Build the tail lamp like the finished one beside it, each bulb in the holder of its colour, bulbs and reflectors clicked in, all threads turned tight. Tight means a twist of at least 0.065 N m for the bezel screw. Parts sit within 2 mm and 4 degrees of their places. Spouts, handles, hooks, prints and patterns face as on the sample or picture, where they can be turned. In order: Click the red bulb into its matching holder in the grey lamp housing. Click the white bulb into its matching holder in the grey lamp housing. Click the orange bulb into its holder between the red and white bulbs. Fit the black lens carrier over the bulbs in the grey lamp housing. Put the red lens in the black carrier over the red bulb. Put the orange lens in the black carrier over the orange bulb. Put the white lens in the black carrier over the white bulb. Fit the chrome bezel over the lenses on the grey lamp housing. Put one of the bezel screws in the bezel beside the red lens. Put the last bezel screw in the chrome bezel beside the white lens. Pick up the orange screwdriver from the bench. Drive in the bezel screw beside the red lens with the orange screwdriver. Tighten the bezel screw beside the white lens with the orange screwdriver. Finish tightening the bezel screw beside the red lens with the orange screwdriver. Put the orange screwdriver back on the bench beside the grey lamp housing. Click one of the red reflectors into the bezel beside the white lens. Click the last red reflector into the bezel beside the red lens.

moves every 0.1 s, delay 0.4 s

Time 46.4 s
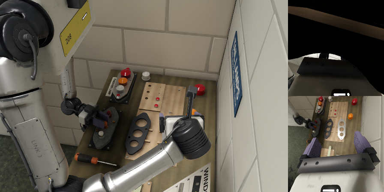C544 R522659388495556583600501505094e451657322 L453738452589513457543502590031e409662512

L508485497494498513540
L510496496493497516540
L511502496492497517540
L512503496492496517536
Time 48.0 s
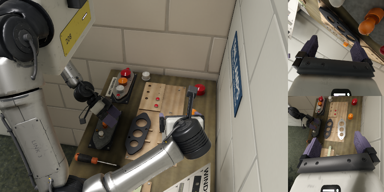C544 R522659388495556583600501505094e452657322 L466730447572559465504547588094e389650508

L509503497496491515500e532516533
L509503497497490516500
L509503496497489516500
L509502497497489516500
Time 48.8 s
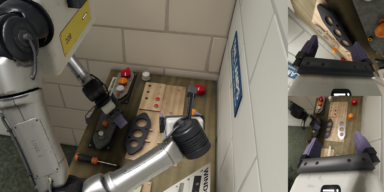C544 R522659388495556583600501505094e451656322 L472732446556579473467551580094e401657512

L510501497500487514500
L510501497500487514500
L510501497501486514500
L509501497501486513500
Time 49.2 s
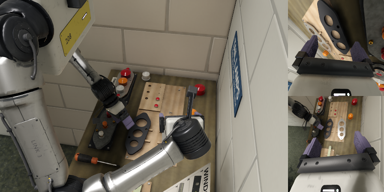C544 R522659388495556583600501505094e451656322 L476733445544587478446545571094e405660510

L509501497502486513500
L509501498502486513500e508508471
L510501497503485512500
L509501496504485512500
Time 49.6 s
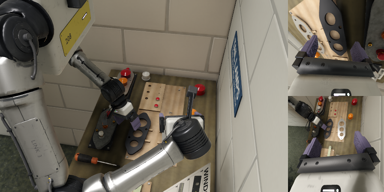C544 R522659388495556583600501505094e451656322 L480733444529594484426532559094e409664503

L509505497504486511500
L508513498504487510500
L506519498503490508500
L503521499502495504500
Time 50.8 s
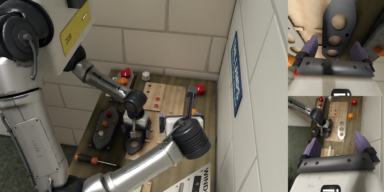C544 R522659388495556583600501505094e451657322 L487742441500600499403500525094e420670481

L500519499501500500500
L500514500
L500508500
hold
hold
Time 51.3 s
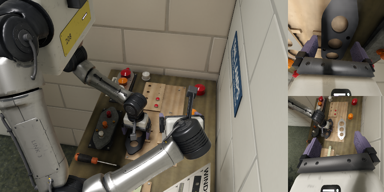C544 R522659388495556583600501505094e451657322 L487747441500600500403500525094e422670481

hold
L500500500500500500460
L500500500500500500460
L500500500500500500460
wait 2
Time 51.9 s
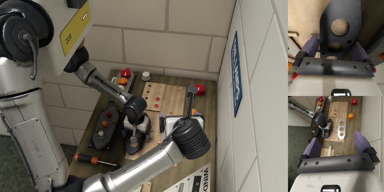C544 R522659388495556583600501505094e451657322 L487750441500600500403500525094e423671481

L500500500500500500460
L500500500500500500490
L500500500500500501490
L500494500500500501490
L500484500500500500500
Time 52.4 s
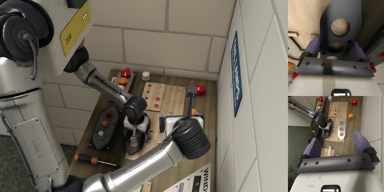C544 R522659388495556583600501505094e451657322 L487750441500600500403500525082e423671481

L493475502e483494501
L479471505500499500500
L463475509500498500500
L452483512500497500500
L447490514500496500500
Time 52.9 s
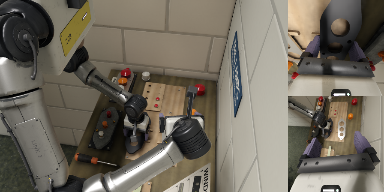C544 R522659388495556583600501505094e451657322 L487747441499600500403499525082e423671481

L445492514500496500500e454473515
L450499513500497500500e461475512
L459510510500498500500e474481509
L474519507e488491506
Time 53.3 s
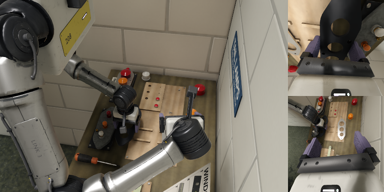C544 R522659388495556583600501505094e451656322 L474737444500600500403500523082e408665484

L488521503
L498516501
L501507500
hold
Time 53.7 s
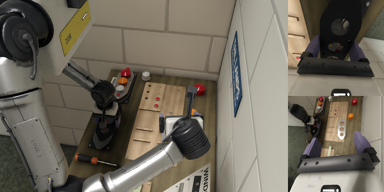C544 R522659388495556583600501505094e451656322 L452738450500600499402500518082e392655490

hold
L500500500
hold
hold
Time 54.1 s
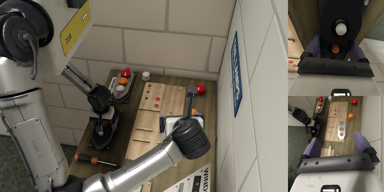C544 R522659388495556583600501505094e451656322 L451744450500600499402500518082e393656490

hold
L500500500
L499502499500500499500
L499503499
L499504500501500499500
L501504500
L501505500
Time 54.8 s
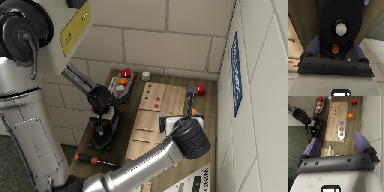C544 R522659388495556583600501505094e451656322 L451744450500600499402500518082e393656490

L500499500
hold
hold
hold
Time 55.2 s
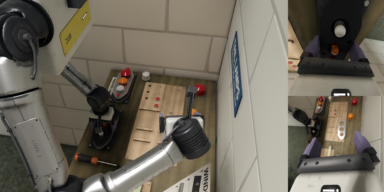C544 R522659388495556583600501505094e451656322 L450745450500600500402500518082e393656489

L501499500
hold
L501500500
L502500500
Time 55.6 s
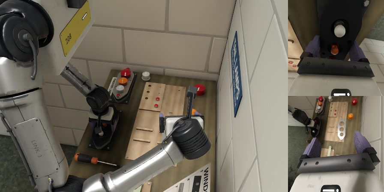C544 R522659388495556583600501505094e451656322 L450745450501600500402501518082e393656490

hold
L500501501
L498501502
L497501500
L498501499
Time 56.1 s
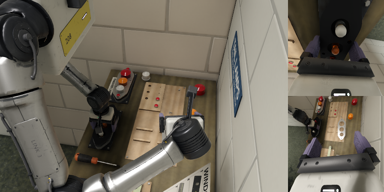C544 R522659388495556583600501505094e451656322 L451745450501600500402501518082e393656490

L499502499
L501502500
L501503500
L500504500
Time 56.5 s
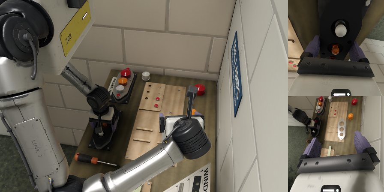C544 R522659388495556583600501505094e451656322 L451745450501600500402501518082e393656490

L500504500
L500504500
hold
L500501500499500500500
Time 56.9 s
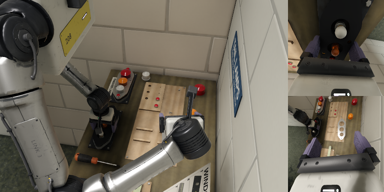C544 R522659388495556583600501505094e451656322 L451747450501600500402501518082e394656490

hold
hold
L500499500500500500500
hold
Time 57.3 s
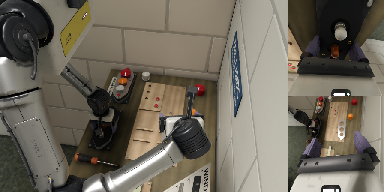C544 R522659388495556583600501505094e451656322 L450747450500600501402500518082e394657489

hold
L500500500
L500500500500500500511
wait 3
L500500500
hold
hold
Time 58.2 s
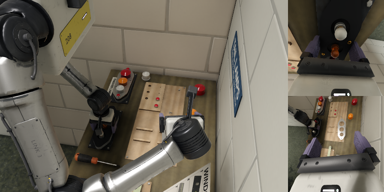C544 R522659388495556583600501505094e451656322 L450747450500600501402500518083e394657489

hold
L500490500499500500478
L501479500499499499500
L507468504500497499500
L514465508500494498500
L528475515500488497500
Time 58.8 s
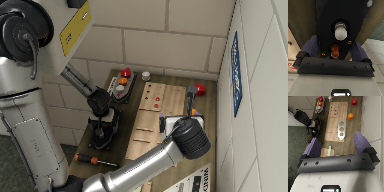C544 R522659388495556583600501505094e451656322 L450747450500600501402500518093e394657489

L537490520500484496500
L544499522499481496500e514511491
L544501523499481495500e516512490
L543501523499481495500e518513491
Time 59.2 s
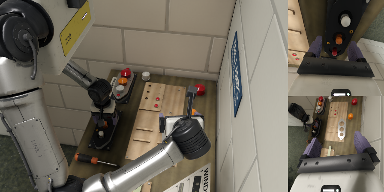C544 R522659388495556583600501505094e451656322 L454734452503600500401503512071e391654491

L543501523499481495500e521514493
L544501523498481495500e522514493
L543501523497481495500e524514493
L543501523497482495500e526513493
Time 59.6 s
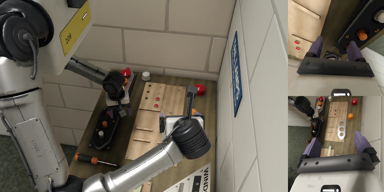C544 R522659388495556583600501505094e451656322 L472734461509600500401509486071e395657488

L543500523498482495500
L543500523497482495500
L543501523497482495500
L543501524496482496500
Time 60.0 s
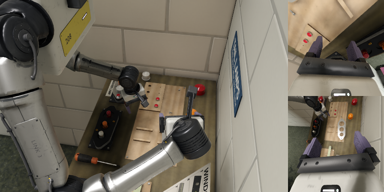C544 R522659388495556583600501505094e451657322 L489734471515599500410514459071e404663486

L544500523496481495500
L543500523496482495500
L543500522496482495500
L543500523495482495500
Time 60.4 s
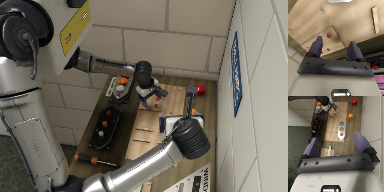C544 R522659388495556583600501505094e451656322 L507735481522598501424518437071e416668484

L543500523495482495500e538506495
L542501523495482495500
L543501522494482495500
L543500523494482495500
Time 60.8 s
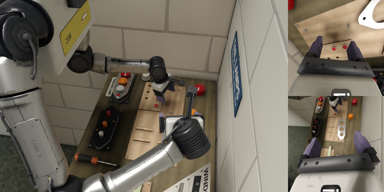C544 R522659388495556583600501505094e451656322 L527735491529596501447517417071e434673482

L543499524494483495500
L543500523494483495500
L542500523493483495500
L541500522493483495500
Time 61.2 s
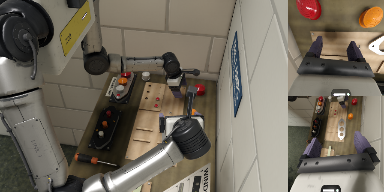C544 R522659388495556583600501505094e451656322 L542735500535594501468513406071e446674482

L537500520494485496500
L526505514496490497500
L515509508498494498500
L505508503
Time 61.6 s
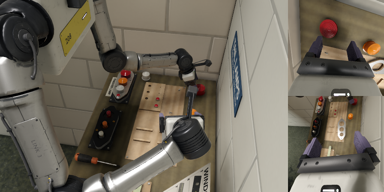C544 R522659388495556583600501505094e451656322 L562735511541591502496504400071e468673485

hold
L500500500500500500500
hold
hold
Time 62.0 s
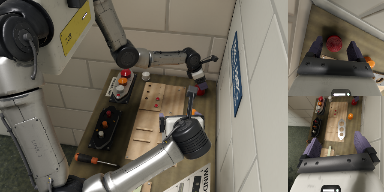C544 R522659388495556583600501505094e451656322 L569738515544590503507500400071e476670487

hold
L499507500
L499515500
L499520500
L500520500
L500516500
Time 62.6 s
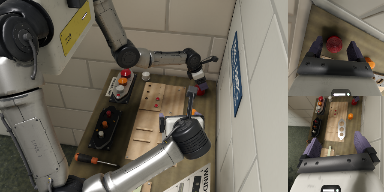C544 R522659388495556583600501505094e451656322 L569738515544590503507500400071e476670487

L500511500
hold
hold
hold
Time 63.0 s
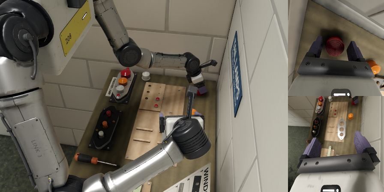C544 R522659388495556583600501505094e451656322 L569745515544590503507500400071e479670489

L499500500500500501460
L500500500500500501460
L500500500500500500460
L500500500500500500460
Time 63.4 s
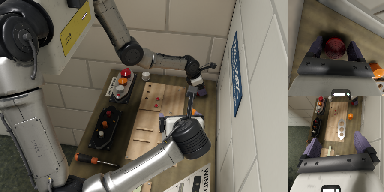C544 R522659388495556583600501505094e451656322 L569748515544590503507500400071e480669489

L499501500500500500460
L500501500500500500490
L498496499500501500490
L496487498500502500490
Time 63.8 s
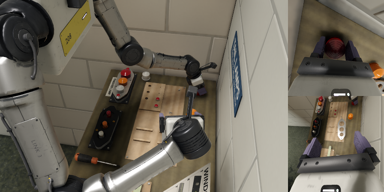C544 R522659388495556583600501505094e451656322 L569748515544590503507500400055e480669489

L485483494500505501500e477507490
L468487487501510502500
L453493480501515503500
L447495478501517503500
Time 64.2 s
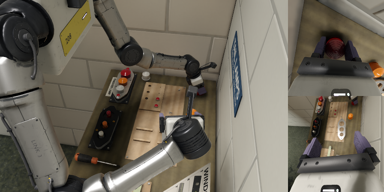C544 R522659388495556583600501505094e451656322 L568746514543590502505500400054e478670489

L448494478500517503500
L448494478500517503500
L447495477500517502500
L447495478500518502500e449497499
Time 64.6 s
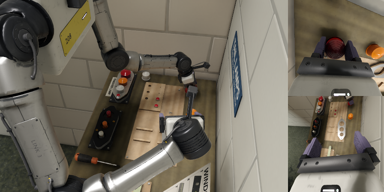C544 R522659388495556583600501505094e451656322 L555742509541591497491501400054e466673485

L447494477500518502500
L448494477499518501500
L447494478499517501500
L447494479499517501500
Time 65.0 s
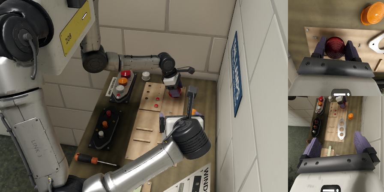C544 R522659388495556583600501505094e451656322 L531739498535593487464501407054e439674485

L447494478499517500500
L448494478498517500500e456481506
L447494478498517500500e458479506
L448493477498517499500e459477508
